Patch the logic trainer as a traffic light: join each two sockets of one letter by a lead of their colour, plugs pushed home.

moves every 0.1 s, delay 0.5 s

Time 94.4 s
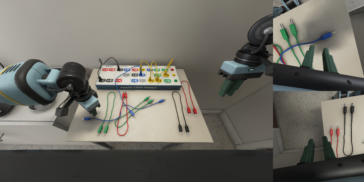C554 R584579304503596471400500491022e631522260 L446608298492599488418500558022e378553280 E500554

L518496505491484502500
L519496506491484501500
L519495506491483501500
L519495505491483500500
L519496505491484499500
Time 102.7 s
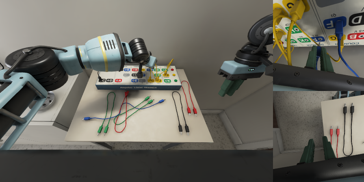C554 R584579304503596471400500491022e631522260 L517598370532578554414500551011e432546303 E500554

hold
hold
L499499500
L499495499
L495494496
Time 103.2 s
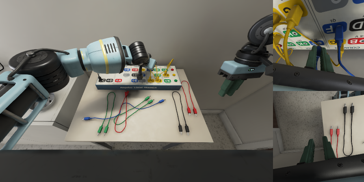C554 R584579304503596471400500491022e631522260 L517602370532578554414500551011e433548303 E500554

L491496492
L490500490
L492500492
L499499499
L506498506
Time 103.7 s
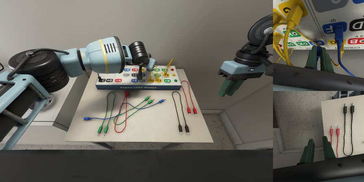C554 R584579304503595470400500491022e631522259 L516601370532578554414500551011e432547303 E500554

L510498509
L510498509
L506499505
hold
hold
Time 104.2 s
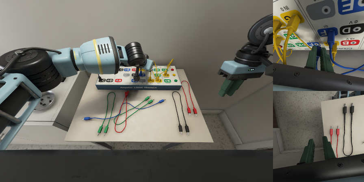C554 R584579304503596471400500491022e631522260 L513600367532578554414500551011e427546303 E500554

L500503501
L500506501
L500507500
L500506500
hold
L500503500500500500500
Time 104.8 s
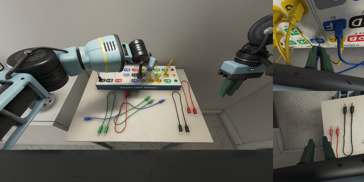C554 R584579304503596471400500491022e631522260 L517599370532578554414500551011e432546303 E500554

hold
hold
L500507501
L500512501
L500515501499500501500
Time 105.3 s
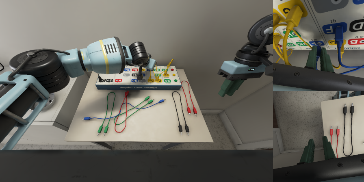C554 R584579304503596471400500491022e631522260 L517602370532578554414500551011e433548303 E500554

L500516502
L500516502498500501500
L500513502
L500505501499500501500
L500499501
L500498501500500500500
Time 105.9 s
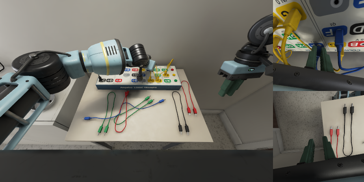C554 R584579304503596471400500491022e631522260 L517603371532577554414500551011e433549303 E500554

hold
hold
hold
L500498501500500500511
hold
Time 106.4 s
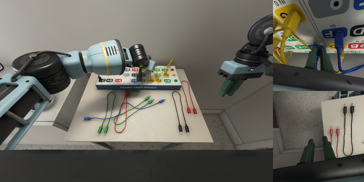C554 R584579304503595470400500491022e631522260 L517604370532578554414500551011e433549303 E500554

hold
hold
R497501500 L499498499
R484503502501500500500 L496485493497499502500
R468505503503500500500 L492470487494498504500
R456506504504500500500 L485460481491497505500
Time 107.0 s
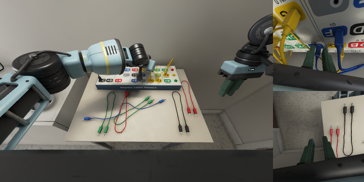C554 R584579304503596471400500491022e631522260 L517603370532578554414500551022e433549303 E500554

R450507505504500501500e477491527 L478460476489496506500
R447508505504500501500e473490529 L469465473489495506500e479469497
R447508505504500501500e471493529 L461476470489494506500
R447508505505500501500e469494528 L454486469488494505500
R448508505505500501500e466494527 L451495470488494505500
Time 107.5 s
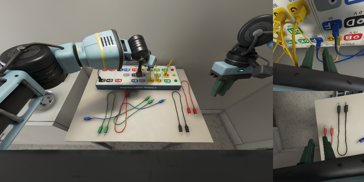C554 R575581304503596473400500491022e628521263 L514595366528582550413500549022e431544303 E500554

R448508504504500501500e462496527 L449499470488494505500
R447508505504500501500e459497526 L449500470487494505500
R447508505505500501500e459498523 L449501470487495505500
R448508505505500501500e456500521 L449501470487495504500
R448508505505499501500e456500518 L448501470487494504500
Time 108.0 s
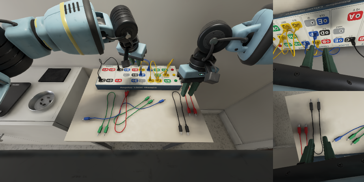C554 R547585307502598481400501491022e613517279 L494580351515593534408500540022e418530301 E500554

R448508505504499501500e455503516 L449501470487494504500
R448508504504500501500e453503513 L449501470487494504500
R448509504505500501500e452504510 L449501470487494504500
R450514502505500501500e452508508 L449501470487494503500
R455519500505500501500e457509505 L449500471488495503500
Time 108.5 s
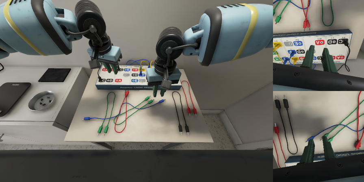C554 R518589309502599488400501491022e591515292 L467580335505599513405501531022e398528294 E500554

R470525496504500501500 L449501471487495503500
R486527492503500500500 L452501471487494502500
R496517494 L458500474489495502500
R499506498 L465500479491496502500
L480500488
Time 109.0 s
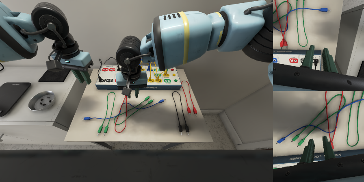C554 R491596311501600496400500490022e565518299 L440580319499600491402501520022e379529281 E500554

hold
L500500500499500500500
hold
hold
R499507497500504501494
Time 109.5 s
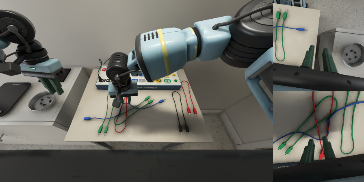C554 R484605309501600500400500491022e556522301 L417580306497596472401500511022e366532267 E500554

R499514495500508501500
R499517495500507500500
R499517497500504500500
R500516499500502500500
R500513500
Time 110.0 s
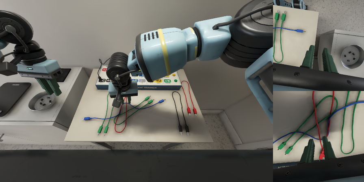C554 R484605309500600500400500491022e556522300 L417580305497596470401501511022e365533266 E500554

R500508500
hold
hold
R500500500500500500484
hold
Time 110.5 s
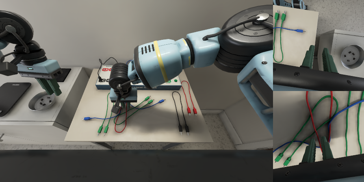C554 R484613307500600500400500500016e554527301 L417580305497596470401500511022e365533266 E500554

hold
hold
hold
hold
R501495490500504500500
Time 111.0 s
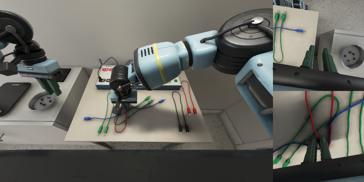C554 R484615307500600500400500500004e554528301 L417580305497596471401500511022e365533266 E500554

R501489480500509500500e501484497
R502485477500514500500 L500500500
R504484479500517500500
R506482481500518500500
R507480483500519500500
R509479485500520501500
R511480486499520501500
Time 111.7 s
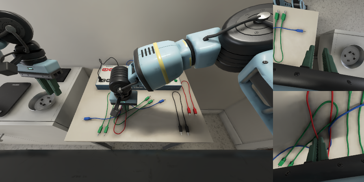C554 R484613303500600500400500507002e554525301 L417580305497596470401500511022e365533266 E500554

R513481486499519500500e512480493
R515483486500518500500
R518484487500519500500
R520487488499519500500
R522490489499519500500
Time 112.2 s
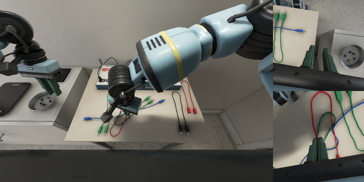C554 R488603293500600501408500540002e558515298 L417580305497596470401500511022e365533266 E500554

R524492490500519500500
R525495490500519500500e520486490
R525500491500519500500e519490491
R525506493499519500500e520500495
R523512495499519500500e522512501
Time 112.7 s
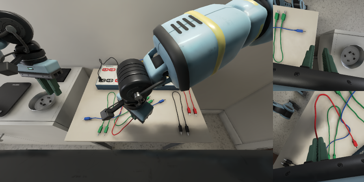C554 R497594286500600500428500570002e566505295 L417580305497596471401500511022e365533266 E500554

R520517498500519499500e516515504
R515521500500519499500e507511504
R507524501500519500500
R500526502500519500500
R493526502500519500500
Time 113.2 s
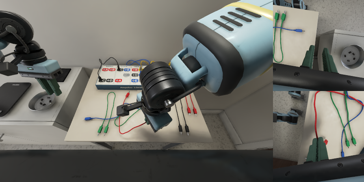C554 R510593281499600500458500591002e578501290 L417580305497596470401501511022e365533266 E500554

R489524502501518500500
R487522502501516500500
R487518502500512501500
R491511501500506501500
Re495500501
